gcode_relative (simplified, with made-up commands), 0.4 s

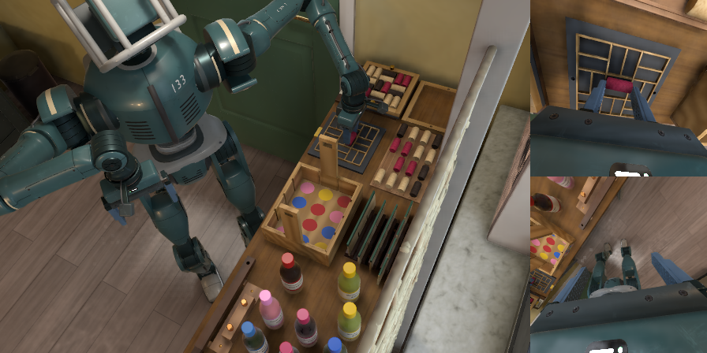R 333 -115 352, 0 0 -100, 0 -100 0, 110. L 175 489 47, 2 -6 -100, 58 -81 6, 44. Base. Camera 968 6 1221, -55 13 -82, 42 90 -13

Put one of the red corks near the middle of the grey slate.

T2 G91 G1 X-0.5 Y0.1 Z-6.4 A0.0 B0.0 C0.0 S38.2
